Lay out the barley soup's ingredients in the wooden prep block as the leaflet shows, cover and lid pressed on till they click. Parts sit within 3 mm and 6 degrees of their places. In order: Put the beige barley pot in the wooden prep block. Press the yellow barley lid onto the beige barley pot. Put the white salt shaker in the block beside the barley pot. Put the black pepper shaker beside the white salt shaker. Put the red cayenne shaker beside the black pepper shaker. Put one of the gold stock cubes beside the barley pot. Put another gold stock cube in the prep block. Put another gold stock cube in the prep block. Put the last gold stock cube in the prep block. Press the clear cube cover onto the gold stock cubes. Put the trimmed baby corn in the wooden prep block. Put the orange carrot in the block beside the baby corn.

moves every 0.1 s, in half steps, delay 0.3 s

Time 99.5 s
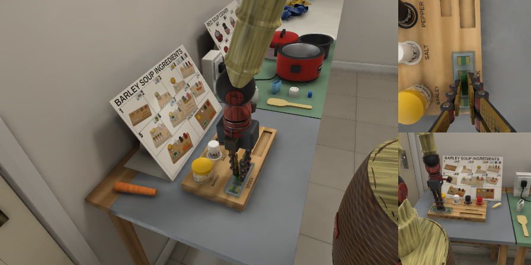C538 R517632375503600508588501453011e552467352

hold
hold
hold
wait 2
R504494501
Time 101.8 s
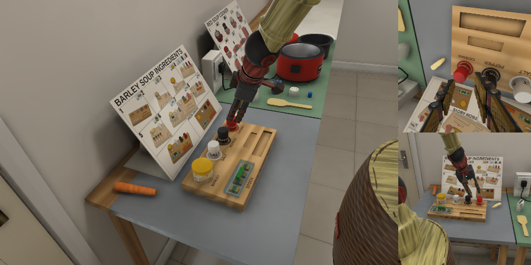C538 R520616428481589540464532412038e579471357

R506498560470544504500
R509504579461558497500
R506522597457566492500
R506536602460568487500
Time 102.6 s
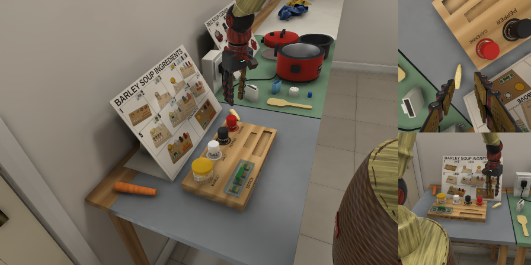C538 R523621458496600505411498455038e569481391

hold
hold
R500498500
hold
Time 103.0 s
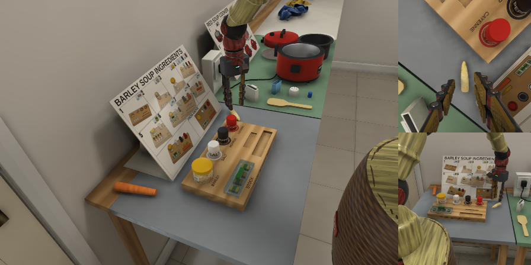C538 R523631463500600499406500467038e566490399

hold
R502494494
hold
R501494496
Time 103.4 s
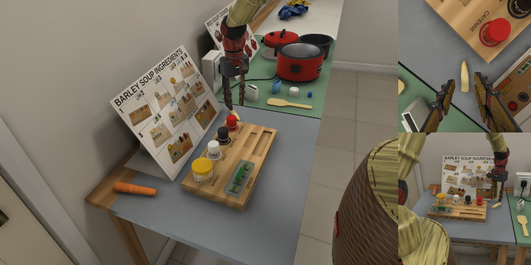C538 R523631463500600500406500467038e565491398

hold
hold
R500512500
R499530502
R501546502
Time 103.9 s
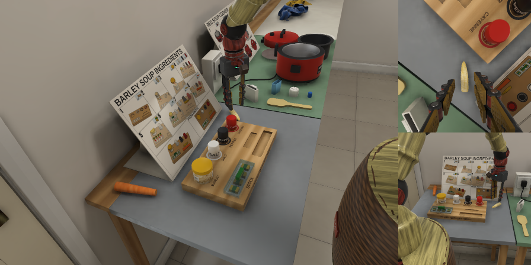C538 R523630463500600500406500467038e566490398

R501546504499500502492
R502538501
R501524498502500501471
R501510496
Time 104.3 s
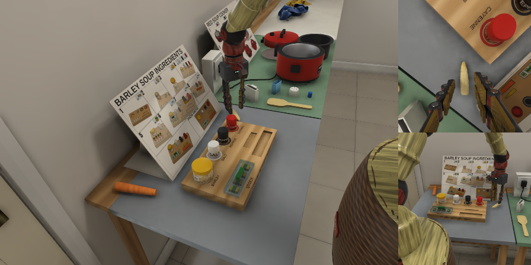C538 R523636464500600500406500467038e564494401

hold
hold
hold
hold
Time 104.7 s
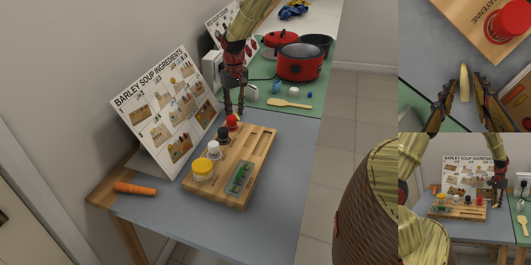C538 R523643464500600500406500467029e563499403

hold
hold
R501492496
R503476497501494502500
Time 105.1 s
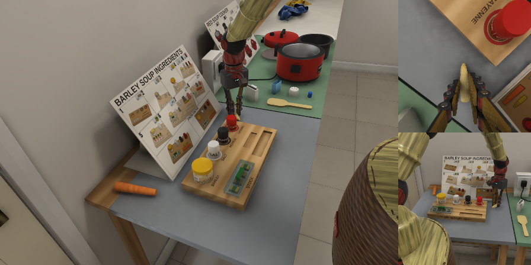C538 R523643464500600500406500467016e563499403

R506458493503484503500
R520450481509462505500
R533454466517442505500
R542464456524428503500
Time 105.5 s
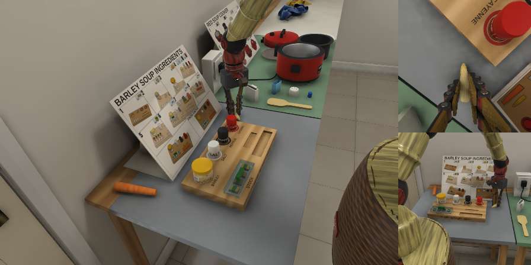C538 R523642464500600500406500466016e564497402

R543472452526424497500
R541480451525422486500
R535482452523422479500
R529486448518420474500
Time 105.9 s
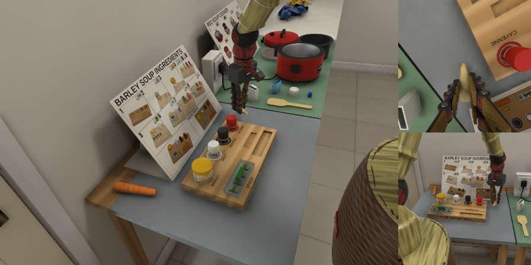C538 R529633459494599511425503434016e570485393

R524488444511420470500
R517490440501420467500
R509490438492422469500
R499492437484422477500
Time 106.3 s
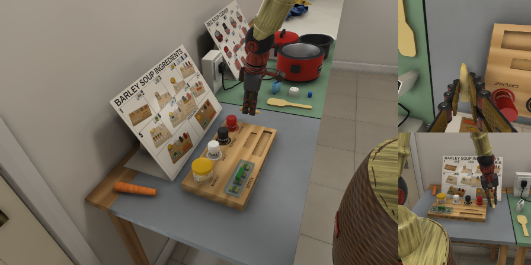C538 R536630449496597524474523406016e572477383

R491494435479420486500
R485496435475422493500
R481498436474426495500
R474502437476432497500
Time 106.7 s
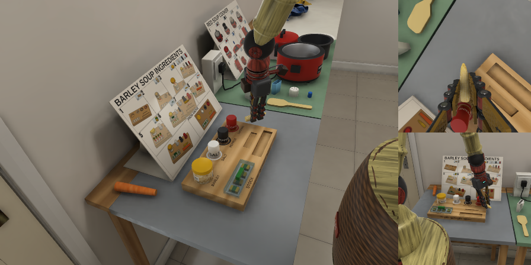C538 R538629436503598522533519408016e570473378

R472506438477438500500
R480514455483456501500
R488522476491476502500
R496518491
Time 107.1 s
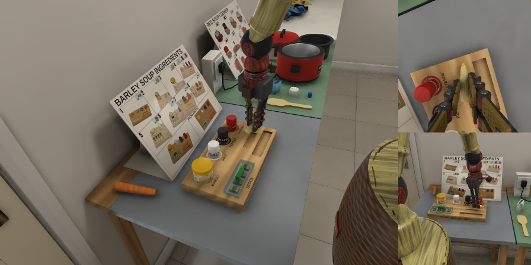C538 R534629423501600507577504436016e568470377

R499506498
R501498498
hold
hold
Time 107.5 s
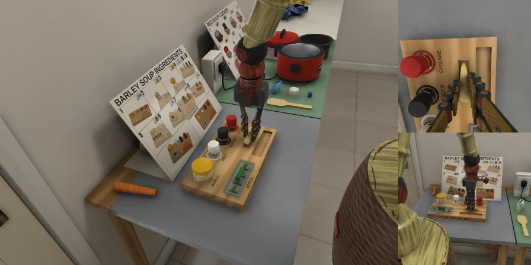C538 R531633417500600499589499455016e565473379

hold
hold
R502498499500498500500
R502500499
R501504498
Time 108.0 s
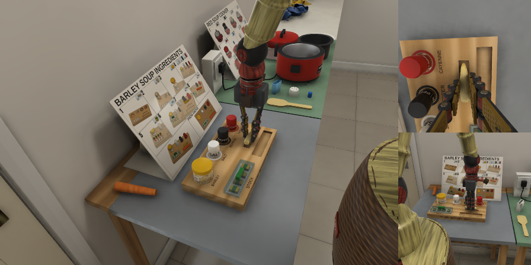C538 R531633417500600499589500454016e565473379

R501506498
R501508498
R503506497
R503506497
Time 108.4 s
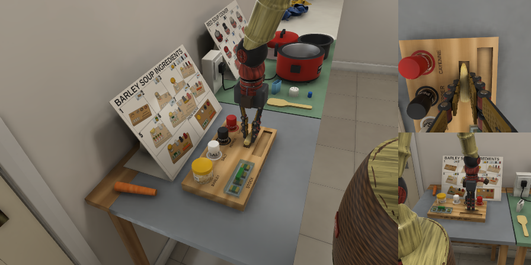C538 R531634418500600499589500455016e565474379

R501506496
R501506498
R501496498
hold
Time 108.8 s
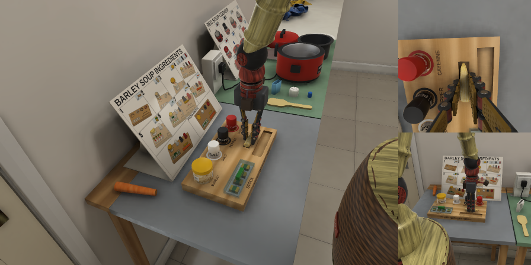C538 R531636418500600499589500455016e564475380

hold
hold
hold
hold
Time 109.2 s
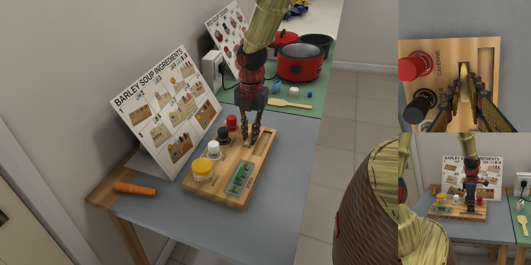C538 R531637418500600499589500455016e564475381

R501498496500500500510
R501498498502500501509
hold
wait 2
R501498498
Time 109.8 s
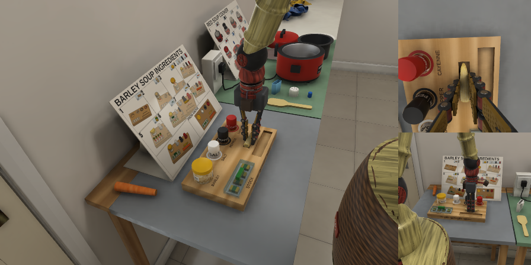C538 R531637418500600500589500455017e564475380

R501496496
R500478494502502501500
R498454487504506501500
R483434470514514502500
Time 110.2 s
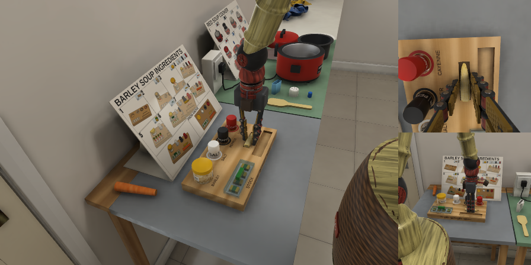C538 R531636418500600500589500455025e564475380

R473430449522522502500
R460436437528528504523
R452452441528528510500
R448464448527528514500
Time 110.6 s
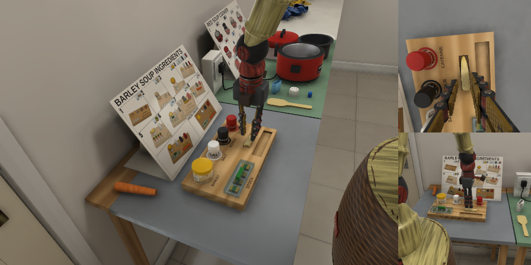C538 R528627414499600507586504449025e566469374

R445470451527530516500
R434470448524532524500
R424472445522534533500
R411476441513536543500
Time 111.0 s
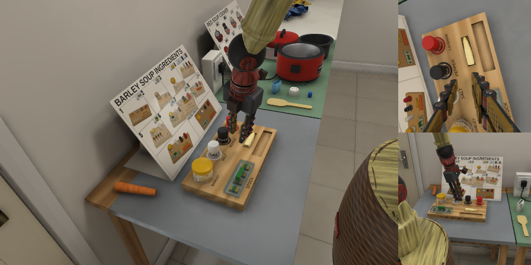C538 R518618402496596527573521436031e568463355

R397482437498538551500
R387490437481538551500
R384496440466538540500
R392504448460536524500
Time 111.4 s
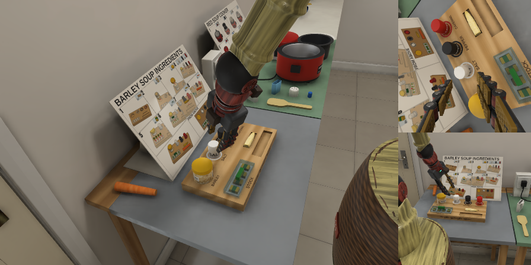C538 R501613390481589542548545425048e572467341

R409512462462532510500
R424516466465528500500
R428518469465530492500
R421528471465534484500
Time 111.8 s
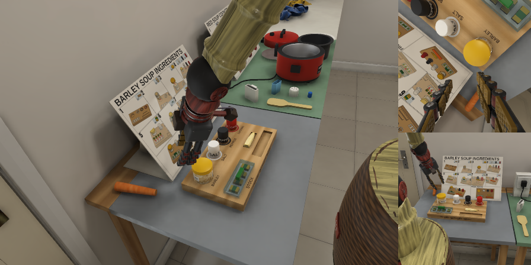C538 R478613377470591529515535407048e565470338

R413536475465536476500
R412538489472532475500
R411532506479528477500
R424530520486522484500
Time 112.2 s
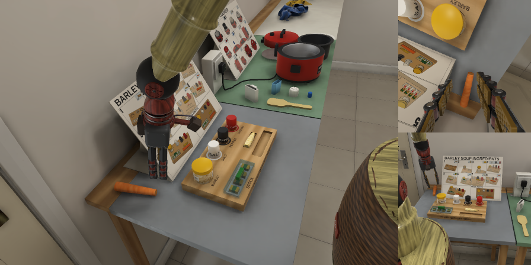C538 R462619371483598513495512401048e546474343

R443532525492514491500
R468528524
R490514514
Re504540501
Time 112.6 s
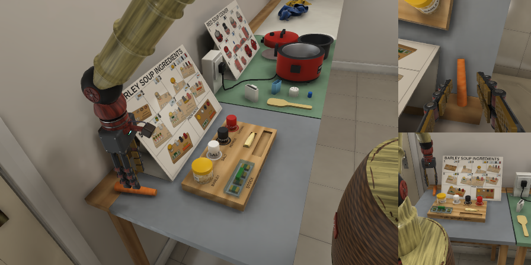C538 R444626372500600500477501403048e527492348

hold
hold
hold
R501498502
